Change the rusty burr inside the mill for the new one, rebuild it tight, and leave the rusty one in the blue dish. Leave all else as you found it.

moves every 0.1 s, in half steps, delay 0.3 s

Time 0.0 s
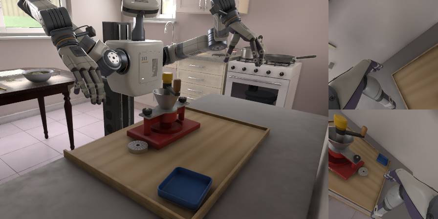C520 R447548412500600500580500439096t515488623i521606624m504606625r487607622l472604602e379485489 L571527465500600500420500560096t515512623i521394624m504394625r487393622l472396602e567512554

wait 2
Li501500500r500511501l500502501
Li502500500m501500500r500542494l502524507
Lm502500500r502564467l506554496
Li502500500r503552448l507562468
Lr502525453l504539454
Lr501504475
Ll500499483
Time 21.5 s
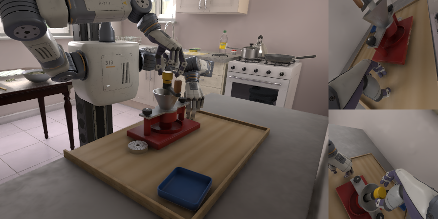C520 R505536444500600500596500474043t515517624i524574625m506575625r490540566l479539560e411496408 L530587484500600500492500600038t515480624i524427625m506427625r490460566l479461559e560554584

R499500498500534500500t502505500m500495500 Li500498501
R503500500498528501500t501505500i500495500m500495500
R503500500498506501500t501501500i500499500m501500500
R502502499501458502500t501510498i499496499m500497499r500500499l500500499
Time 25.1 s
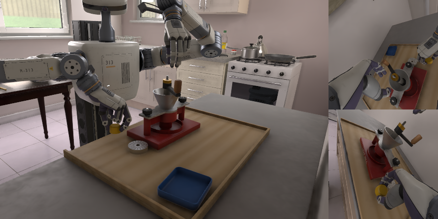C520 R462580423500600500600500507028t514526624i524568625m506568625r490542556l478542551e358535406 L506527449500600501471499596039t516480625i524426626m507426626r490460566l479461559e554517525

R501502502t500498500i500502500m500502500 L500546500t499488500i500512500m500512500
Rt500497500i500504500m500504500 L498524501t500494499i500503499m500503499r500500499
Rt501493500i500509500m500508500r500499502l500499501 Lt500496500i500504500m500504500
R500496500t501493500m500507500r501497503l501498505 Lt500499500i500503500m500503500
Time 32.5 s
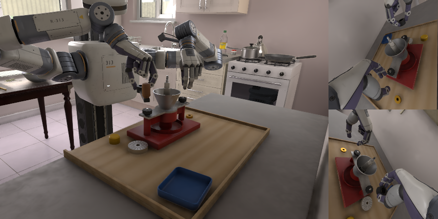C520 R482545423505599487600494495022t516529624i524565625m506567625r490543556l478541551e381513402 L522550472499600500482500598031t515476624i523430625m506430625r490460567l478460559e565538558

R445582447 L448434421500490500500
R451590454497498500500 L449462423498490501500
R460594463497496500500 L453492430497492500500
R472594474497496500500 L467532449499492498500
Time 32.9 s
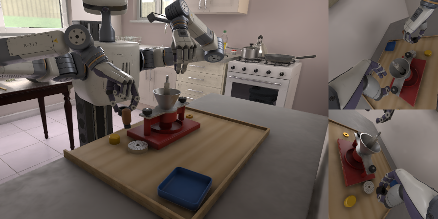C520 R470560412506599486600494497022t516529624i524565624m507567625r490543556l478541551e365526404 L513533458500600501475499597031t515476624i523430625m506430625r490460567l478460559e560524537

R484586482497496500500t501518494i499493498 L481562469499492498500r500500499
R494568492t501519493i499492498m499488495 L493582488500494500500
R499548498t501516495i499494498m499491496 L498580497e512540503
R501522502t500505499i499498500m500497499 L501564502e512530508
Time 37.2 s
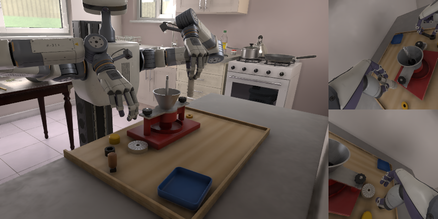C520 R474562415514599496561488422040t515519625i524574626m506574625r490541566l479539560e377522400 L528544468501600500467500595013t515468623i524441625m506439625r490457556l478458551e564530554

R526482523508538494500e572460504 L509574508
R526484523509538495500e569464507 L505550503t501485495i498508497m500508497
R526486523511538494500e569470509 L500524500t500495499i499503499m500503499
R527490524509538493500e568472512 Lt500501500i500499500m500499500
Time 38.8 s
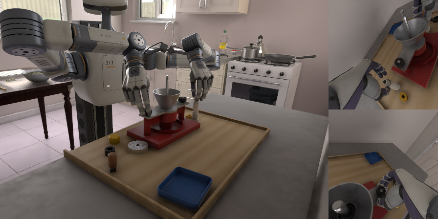C520 R488562427524597499495500400040t515519625i524574626m506574625r490541566l479539560e412507403 L535562474500600499467501594033t515477624i524429625m507429625r490459564l478460557e565541567

L443500454496518524500
L458520467495516522500l500501501
L478534482497510515500
L493536495498504507500
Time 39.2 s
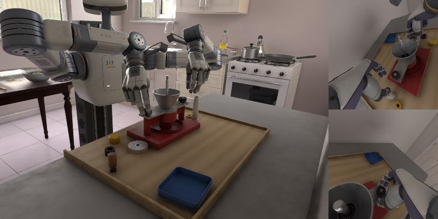C520 R488562427524597499495500400040t515519625i524574626m506574625r490541566l479539560e412507403 L526554467486599498477499597038t515480624i523426625m506427625r490459566l479460559e565539559

L500532500
L500526500
L500514500
hold
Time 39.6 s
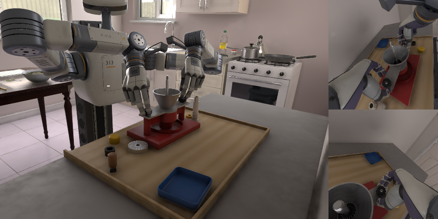C520 R488562427524597499495500400040t515519625i524574626m506574625r490541566l479539560e412507403 L520559463476597497484499599038t515480624i524426625m506426625r490459566l479461560e565544556

hold
hold
hold
R500504500t500511500i500489500m500489500 L500502500t500489501i500511500m500511500
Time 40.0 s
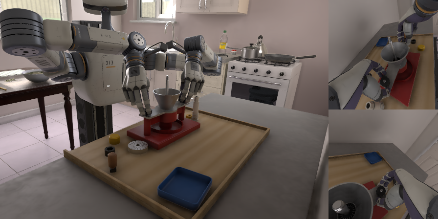C520 R488562427524597499495500400040t515519625i524574626m506574625r490541566l479539560e412507403 L520562463476597497484499599038t515480624i524426625m506426625r490459566l479461560e565546557

Rt501512498i499494499m500495499r500500499l500500499 L500504500t501490499i500505499m500505499r500500499l500500499
R500504500t500505500i499495500m500497500r500499500l501500500 Lt500498500i500503500m500503500r500501500l501500500
Rt500504499i499497500m500499500 L501504502t500494498i500503499m500504499
R500502497t502521494i499488497m499489497r500500499l500501499 Lt502477493i499513497m499513496r500500498l500499498
Rt504537485i498480494m499482493r500500497l500500497 Lt504462484i497521494m499520492r500500497l500500497
Rt506545478i497477491m499479491l501500497 L500502500t505458480i497522492m499522490l501500497
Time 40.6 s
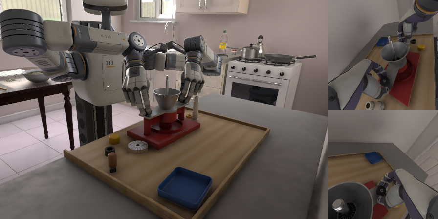C520 R488562427524597499495500400027t515526625i524568625m506568625r490540565l479539559e412507403 L520563463476597497484499599027t515474624i524432625m506431625r490460566l479461559e565547557

R502502499500494500500m499481491r500500497l501501497 L500502500500492500500r500500497l501499497
R500502497502458499500t507544478i497477491m499481491r500500497l501501497 L498502501500458500500r500500497l501499498
R501502494502418499500t506541480i497478492m499482492 L497502502500420500500l500500498
R499502493502392499500t506538483i497480493m500483493r500500497l500500498e377554480 L495502504500394500500t504462482m498521491r500500497l500500498
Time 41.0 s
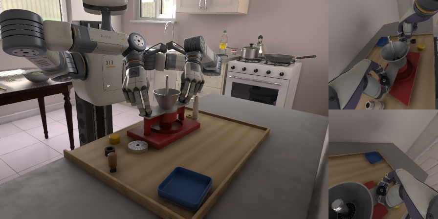C520 R488563427524597499495500400022t514528624i524565625m506565624r490540563l479539557e412507403 L520563463476597496484500599022t516472624i524435625m506434625r490460564l479461557e565547557

R502502493500386500500t505535485i497482494m501485494l500500498 L497502502500386500500t504464484i496519493m498520492l500500498e491472408
R503502495499388498500t504530489i498484495m501488496r500501497l500500498 L497502502500388500500t505466485i496518493m499519492r500499497l500499498
R505502496499394498500t503527490i498486495m501490496l500501498 L496502501500394500500t505467486m501516493l500499498e471426393
R505502496500410497500t502525492i498487496 L496502501502410499500t504468487i496517494r500499498e471402418
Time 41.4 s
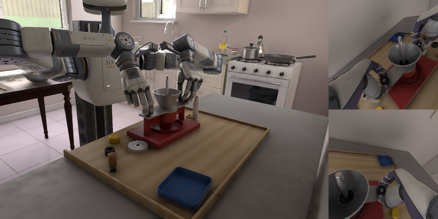C520 R488563426522597510539501408022t514528624i524566625m505565624r490540560l479540554e397514399 L520563463480597486443500582022t514471624i525435625m506433625r490460560l479460554e565543553

R504502499500444497500t502522493i498488497m500491497r499501499 L498502501502446499500t504469487l500499499
Rt502524492i498488496l500501499 Lm500515494r499499499l500499499
Rt502527491i498486496m499490496r500501499
Rt503529489i498485495m499488495r500501499
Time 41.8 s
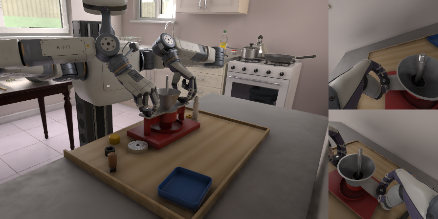C520 R488563426510597521589501455023t515527624i524566625m506565625r490541557l479541552e383523399 L519563463494597476403500525022t515471624i525435625m505434625r490459558l479459552e560531534

Rt503532488i498484495m499487495r500502499 Lt503467486i497519493m500516493r500498499
hold
Rt503532487i497483494
hold
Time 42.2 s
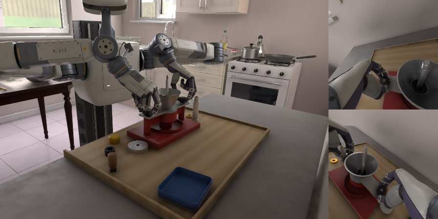C520 R488563426509597522593500464023t515527624i524565625m506565625r490542556l478542551e382524399 L519563463496597476401500516022t515471624i524434625m505434625r490458557l478458551e559528531

Rt503529489i497485495m500488495 L501502502500500500500t503471488i497517494m500514494
R500500500500494500500t501513496i499493498m500495498 L500500500500494500500t501486496i498508498m500507498e498488497
R502500499500488500500t500499500i501500500m500501500 L500500500500488500500t500501500i500499500m500499500e495478494
R504500499495492497500t500497500i501502500m500502500 L503500500501518502500t500502500i500497500m500497500e503456536
R507498499488504489500t500496500i500505500m500504500 L504500499501566502500t500504500i500495500m500495500e521472591
R507498502488508489500t500495500i499507500m500506500r500499502l500499501 L506500501501602502500t500507500i499494500m501494500r500501502l500501501
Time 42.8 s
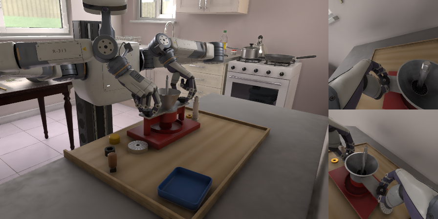C520 R488563426508597523594500466024t514527624i524566625m506565625r490543556l478542551e382524399 L519563463497597476401500514023t515472624i525434625m505434625r490457556l478458551e559528531

Ri499505500r500500504l501498505 L506500501498614501500i499496500m501494500r500502506l501502505
R504500499499502498500t501498500r500499504l500499504 L506500495496592498500t500503501m502494501r500501504l500501504
Rt502500500r500498507l500499503 L504498492494560492500m501495501r500503504l500501503
R499500498r500498505l500500502 L501498492494538489500m501499501r500502504l500500502
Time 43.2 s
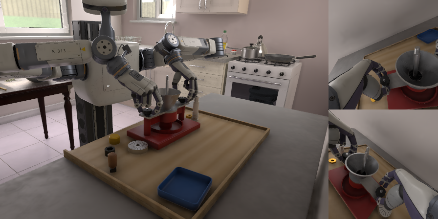C520 R489562426514598517594493466036t514520624i524572626m506570625r490543557l478541551e381525399 L519563463486597481417499555034t515477624i525428625m505429625r490457557l478459551e562523544

Rt502503500r500500503 L501498494491530489500m500503500
R503500488r500500502l500500502 L503500498494520492500
R508500471t500503500 L502500499r500500502l500500502
R519500462l500500502
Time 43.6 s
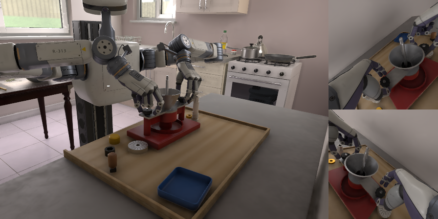C520 R489562426514598517593492465039t515519625i524573625m506572625r490541564l478540556e381525399 L520563462484598484446505584038t515479625i524428625m507424626r490461563l478460556e564530556

R535500467t499506499r500499501e530490496 Lt499499499r500499501
R548500490t500507499 L494500487r500499501l501500501
R550500514t502508499l501500501 L487500474
R532500534 L493500459t500497500
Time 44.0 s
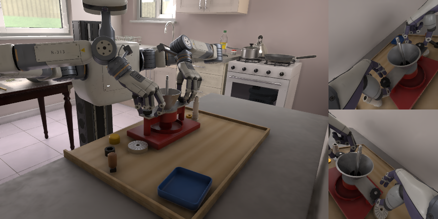C520 R491562421514598517593492465040t514517625i524573625m506572625r490541565l478540558e381525399 L520562462486598483451508587037t515480625i524428625m507427625r490461565l478460558e564531558

R508500545t506502500 L510500454l500501501
R482500542t505498501l500499501 L530500464t499494499
R463502534t504494501 L546500481t497493499
R453504512t501490502 L546500507t495495499
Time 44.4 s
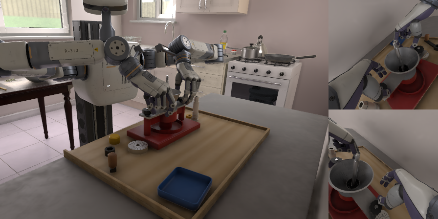C520 R499562423514598517593492465029t513528623i524573625m506572625r490540566l479540559e389523398 L519562456485598483451508587041t517483625i524428625m507427625r490460566l479460559e564531553

R454504488t496488502 L536500530t493499500
R470502468t494490502 L513502546t494503500
R490500455t493494500 L490502549t496505501
R515500458t494499500e504500499 L470502536t499507501
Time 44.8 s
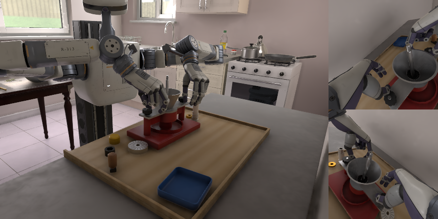C520 R493562428514598517593492465032t521525624i524573625m506572625r490540566l478539560e386523398 L526562454486598483451508587030t517473623i524427625m507427625r490460566l479461559e564532552

R536500469t495502499e528488496 L458500518t501507501
R547500491t497505499e543486494 L457500494t504506501
R546500512t501507499 L465500472t506503501
R530500532t504507500 L488500459t506501501
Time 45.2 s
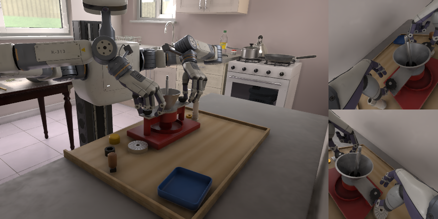C520 R492562421514598517593492465044t514514625i524573625m506572625r490540566l478539560e381525399 L524562462486598483451508587034t509476624i524428625m507427625r490460566l479461559e565533560

R509500547t507505500 L510500454t505498500e498492468
R482500548t509501501 L531500465t502495500e500498490
R461502538t508495502 L545498482t499493500
R450504511t504490502 L545498508t495494500
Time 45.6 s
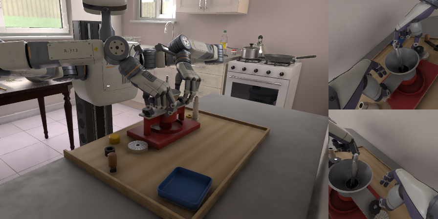C520 R499562422514598517593492465032t509525623i524573625m506572625r490540566l478539560e389523398 L519562456486598483451508587042t516485625i524428625m507427625r490460566l479461559e564532552

R453504486t498488502 L538502529t492497499
R470502468t495490501 L515504544t491502500
R489500457t493495500 L490504551t493506500
R515500460t493500500 L468502540t497509501
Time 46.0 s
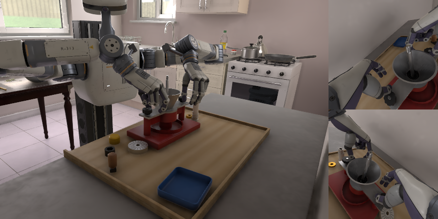C520 R493562428514598517593492465033t522524624i524573625m506572625r490540566l478539560e386522398 L526561454486598483451508587031t520473624i524427625m507427625r490460566l479461559e564531553

R535500470t495503500 L457500519t500508501
R545500490t497506500e543488494 L457500494t503507501
R547502511t501509500e547482496 L466500473t504503500
R532500534t504509499 L487500462t505500500
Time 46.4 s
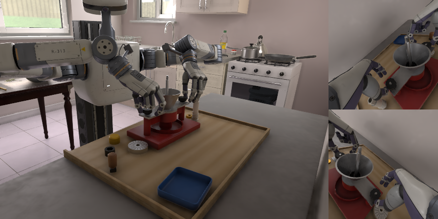C520 R492562421514598517593492465044t514513625i524573625m506572625r490540566l478539560e381525399 L524562462486598483451508587035t510477624i524427625m507427625r490460566l479461559e565533560

R510500548t506506500 L510500454t505497500
R482500545t506500500 L530500464t503494500e499498486
R460502534t505495501 L543500481t499491500
R450502511t501492501 L545500508t496493499
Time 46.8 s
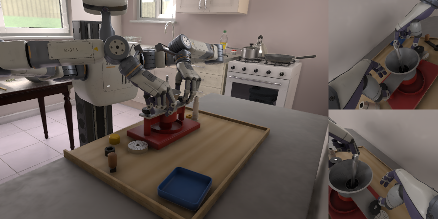C520 R499561423514598517594492465031t511526624i524573625m506572625r490540566l478539560e389522398 L519562456486598483451508587044t515486625i524427625m507427625r490460566l479461559e564531553

R453504489t497490501 L539500530t492496499
R468502482t495492501 L520502532t493501500
R484502487t494497500 L508502519t495505501
Rt495500500 Lt498505501
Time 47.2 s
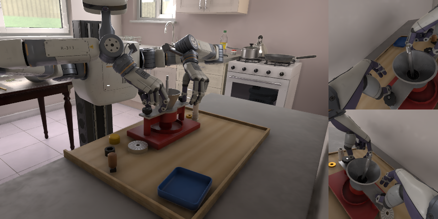C520 R493561428514598517593492465033t521524624i524573625m506572625r490540566l478539560e386522398 L526561454486598483451508587032t518474624i524427625m507427625r490460566l479461559e564531553

Rt498502500 Lt500504500
Rt500503500 L500500500t502502500
R498500501
Rt501503500 Lt503501500
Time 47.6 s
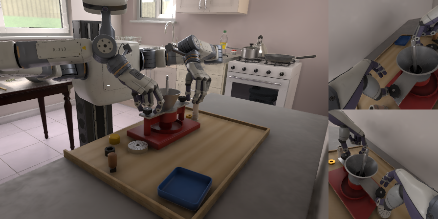C520 R490562426514598517593492465039t515518625i524573625m506572625r490540566l478539560e381524399 L528562457486598483451508587035t512477624i524427625m507427625r490460566l479461559e565532558

hold
Lt503501501
R501500494t500503499 L497500505t503501501
R504498479 L487498523t504501501
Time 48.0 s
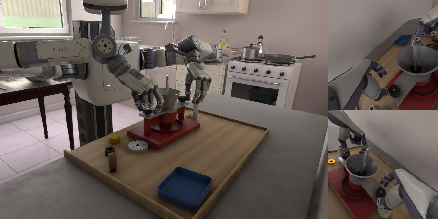C520 R489562426514598517593492465037t515520625i524573625m506572625r490540566l478539560e381524399 L528562457486598483451508587036t513478624i524427625m507427625r490460566l479461559e565532558

R513498464 L473498534
R528498465t501505500 L461498525t505503500
R542500479 L455500505
R550502501t504506500 L462502481t504499500
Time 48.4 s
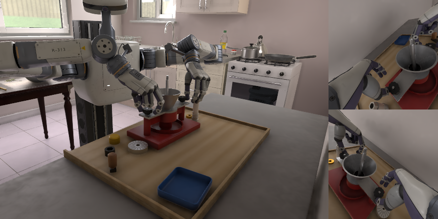C520 R490561423514598517593492465039t514518624i524573625m506572625r490540566l478539560e381524399 L527561460486598483451508587035t512477624i524427625m507427625r490460566l479461559e565532559

R541502523t505504500 L478502466
R520500541t505501500e528484500 L499500457t500497500e496492460
R495500545t503498500 L518498458
R470500536t501496500 L536498471t497497499
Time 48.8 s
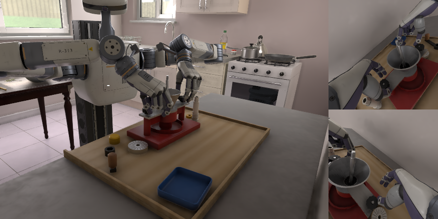C520 R498561420514598517593492465032t514525624i524573625m506572625r490540566l478539560e387524398 L519562460486598483451508587039t518481625i524427625m507427625r490460566l479461559e564531556

R457500519t499494501 L545500492t495497499
R455502498t497493501 L543502519t493500500
R462502484497500502500t495493501 L527502540t493503500
R476500486490502510500t494496500 L501502550t494506501
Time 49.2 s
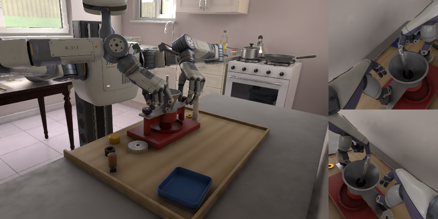C520 R496561428514598517593492465030t520527623i524573625m506572625r490540566l478539560e389521398 L523561453486598483451508587034t521476624i524427625m507427625r490460566l479461559e564531550

R489500496481502518500t494499500 L478504546t497508501
R497500505476500521500t498501500 L462502530t500507501
R498500507478506520500t500506500i500495500m500496501 L459502512503500498500t503506501
R498500504487524513500e539462505 L468500502511500491500t503503501
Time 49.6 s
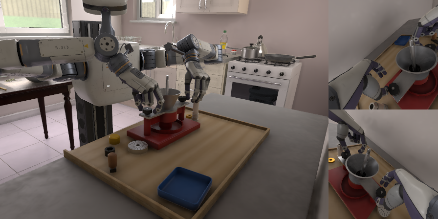C520 R489561426511599513593494464038t515519625i524573625m506572625r490540566l478539560e383523399 L527561460486598483451508587032t511475623i524427625m507427625r490460566l479461559e565532559

R500502500495534504500t501506500i500495500m500496500 L484500500520500484500t503499500
R500500500500526500500t501506500i500494500m500494500 L491500502525500480500t502497500e489456447
R500500500 L494502502522504480500t501493500i500505500m500505500
Rt501505499i499498499m500497499 L496500501513522487500
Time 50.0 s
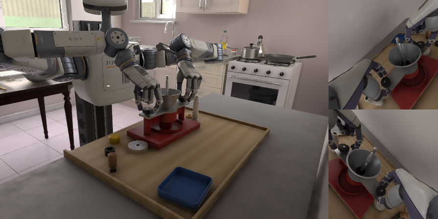C520 R488562427500600500590500456030t515524625i524568626m506569626r490540566l478539560e391516399 L520562462489599487451506587040t513482625i524427625m507427625r490460566l479461559e564531556

Rt501514496i499495498m500494497r500501498l501501498 L497500500505534496500t500494500i500505500m500505500
Rt501522492i498491496m500491495r500500497 L503500500500526500500t500494500i500505500m500505500
R500500500498488501500t501523493i499490497m500490496l501500497 L501500502500500500500t500497500i500503500m500501500
R500500500498454501500t501523493i499489497m499488496r500500497l500500497 L500500500500456500500t501491497i499505498m500505498r500500499l500500499
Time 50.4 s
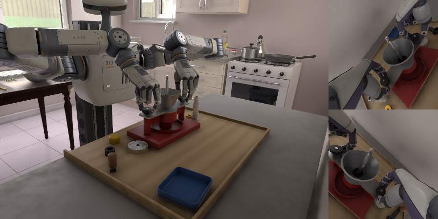C520 R488562426500600500586500449026t516526625i524566626m506567626r490540566l478539560e393514400 L519562463500600500460500591029t515476625i524432625m507431625r490460566l479461559e563525549

R499500498500424500500r500500497 L497500500500424500500t501482494i498509497m499508496r500500497l501500497
R500494497502436499500r500500497l500500498 L497494500500436500500t502478492i498512496m499511495
R500488497m500488495r500500497l501501498e484506500 L500488500500468500500t502479493r500500497l501499497
Re497492502 L501490502500492500500i498512497r500500497l501499497
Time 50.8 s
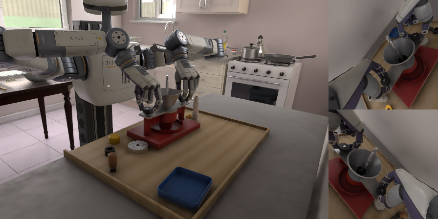C520 R488562427499600500594501466023t515528624i524565625m506567625r490540562l479539556e391516399 L520562463499600500450500587025t515473624i524433625m507433625r490460566l478461559e563525549

R501494502r500501497l500501498 Lr500500497
R500500500500500500500 Lm500510497r500500497l500500498
Rl500500498 Lr500500497l500500498
hold
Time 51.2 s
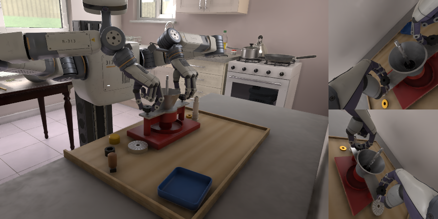C520 R489560427500600500599500486023t515527624i525565625m506566625r490540559l479540554e387519399 L519560463499600500433500574023t515472624i524433625m506434625r490460562l479460555e561521542

Rr499501499l500501498 Lr500499497l500499498
hold
hold
R500480500r500502499 L500480500
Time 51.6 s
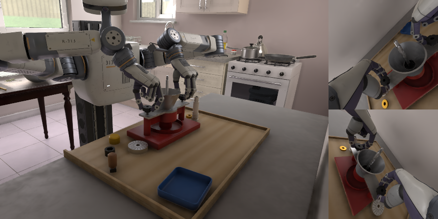C520 R488560427500600500599500487023t515527624i525565625m506566625r490541557l479541552e387518399 L519560463500600500433500574023t515472624i524433625m506434625r490460559l479460553e561521542

R500464497 L504460502r499499499l500499499
R497468480500502500500 L517442509500506500500e500474528
R494490457500504500500 L537440521500514500500
R492518429500504500500 L563446534500518500500t501480494i499513496r500498499
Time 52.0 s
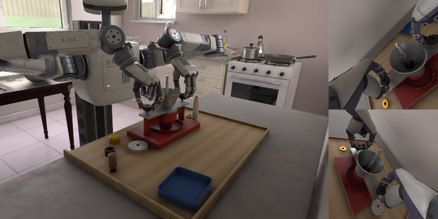C520 R489558426500600500599500486023t515527624i525565625m506566625r490542556l478542551e387518399 L519558463500600500433500574023t515472624i524433625m506434625r491459557l479459551e561520542

R493540414500504500500 L582464545500518500500
R492556407500506500500 L590500549500518500500
R492562409500506500500 L584540545500518500500
R493570417e479530499 L565576537500518500500
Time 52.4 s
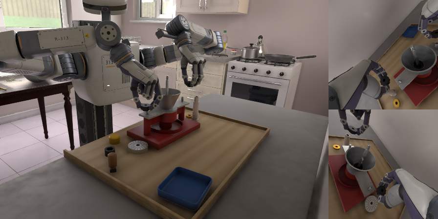C520 R487557417500600500599500484023t515527624i525565625m506566625r490543556l478542551e385519399 L528547468500600500440500580023t515472624i524433625m506434625r490457556l478458551e561518551

R493576424499504498500 L547598527500518500500e499558572
R494582441497506500500 L529612518500518500500e495550555
R495578461498506501500 L517614509500516500500
R498564481 L509608505500516500500t503479493i498511497
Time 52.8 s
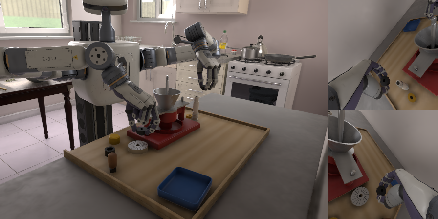C520 R486570399500600501598500481023t515527624i525565625m506566625r490543556l478542551e380526399 L543556476500600500450500587023t514472624i525434625m506434625r490457556l478458550e563528570

R499546493t502517495i498492498m500491497 L505596503500516500500
R500522500t501506499i499497500m500497499 L501572502500512500500
Rt500499500i500501500m500501500 L500550500t502484496i498509498m500508497
R500498500t500497500i500503500m500503500 L500524500t501495499i499503499m500503499
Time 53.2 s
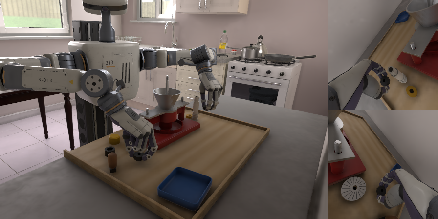C520 R485584392499600500598501478023t515527624i525565625m506566625r490543556l478542551e379531398 L547578478500600500460500592023t514472624i524434625m506434625r490457556l478458550e563537579

Rt500495500i500505500m500505500 Lt500501500i500499500m500499500
R500496500t500492500i500509500m500509500r500498503l500499504 L500498500t500503500i501497500m500497500
R500492500t500494500i500507500m500506500r500497504l500499503 Lt500504500i501495500m500495500
R500482500r500499505l501498506 L500496500t500508500i500492500m500492500r500502504l500501504
